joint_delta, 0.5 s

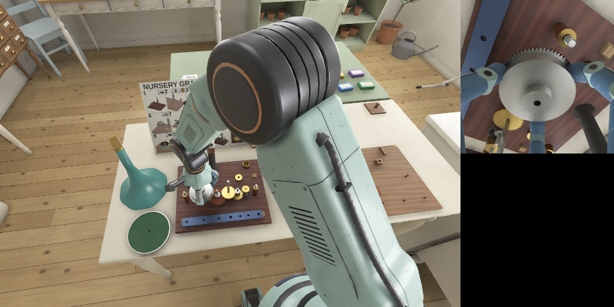R joints -32 36 110 -6 30 40, 385 252 90, -1 0 -100, 100 -4 -1, 69, tips 0 -43 147, 37 21 146, -36 21 146. Torso joints 304. Base. Head -8 54. Camera 43 200 759, 58 -8 -81, -14 -99 0

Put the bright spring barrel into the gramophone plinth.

R501515499498486502485t500523494i475483491m525483491 E499500
